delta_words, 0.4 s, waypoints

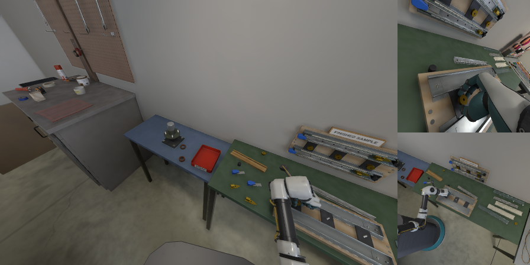R 467 658 273, 0 100 0, 99 0 14, 16, tips 6 30 123, 24 60 124, 3 63 126, -10 43 56, -22 41 51. Base. Camera 698, 0 64 77, 100 0 0

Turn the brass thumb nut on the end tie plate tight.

R right 1 near 3 tipaway 0 open 21t508491501i500514501m502510499r500498506l501498504 B500500500
